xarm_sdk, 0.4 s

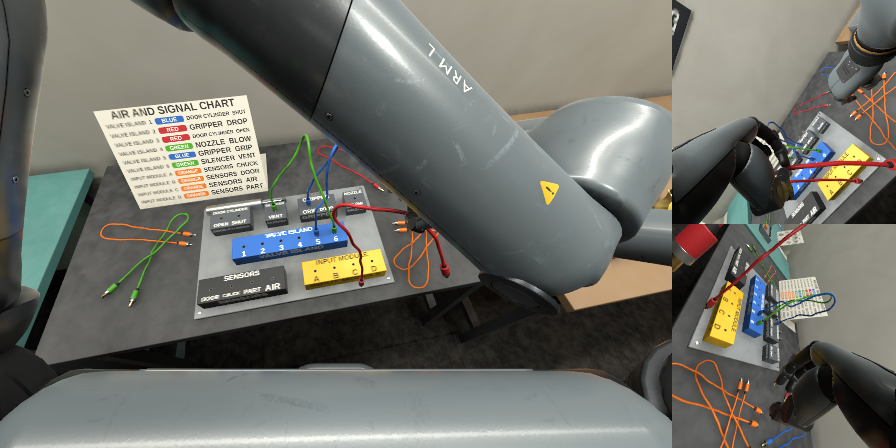R 477 -263 231, 35 -14 -92, 40 92 2, 24, tips 17 26 124, 25 67 125, 6 67 125, -14 68 121. L 342 -102 399, -4 34 -94, -99 -12 0, 0, tips 17 -36 108, 24 -52 109, 6 -45 64, -14 -43 56. Base. Head 0 57. Camera 120 0 716, 54 0 -84, 0 -100 0
right.set_servo_cartesian([477.4, -262.9, 230.8, 179.1, 22.4, 156.0])
right.set_gripper_position(217)
right.move_thumb(17.0, 26.2, 123.8)
right.move_index(25.4, 67.2, 124.7)
right.move_middle(5.6, 67.0, 124.7)
right.move_ring(-14.5, 68.0, 121.0)
left.set_servo_cartesian([341.9, -102.3, 398.9, 179.8, 19.8, -83.1])
left.set_gripper_position(0)
left.move_thumb(17.2, -36.1, 108.1)
left.move_index(24.3, -51.8, 109.5)
left.move_middle(5.6, -44.9, 63.6)
left.move_ring(-13.5, -42.5, 56.2)
base.move(0.0, 0.0, 0.0)
head.move(0.0, 57.3)

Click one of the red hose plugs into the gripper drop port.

right.set_servo_cartesian([470.2, -180.6, 192.6, 177.7, 29.0, 163.4])
right.set_gripper_position(214)
right.move_thumb(17.0, 26.2, 123.9)
right.move_index(25.4, 66.5, 124.8)
right.move_ring(-14.9, 68.0, 121.1)
left.set_servo_cartesian([366.7, -98.0, 386.9, 179.8, 19.8, -83.2])
left.move_thumb(18.6, -43.4, 104.9)
left.move_index(23.4, -44.6, 104.9)
left.move_middle(5.6, -45.0, 63.6)
left.move_ring(-13.4, -42.6, 56.1)
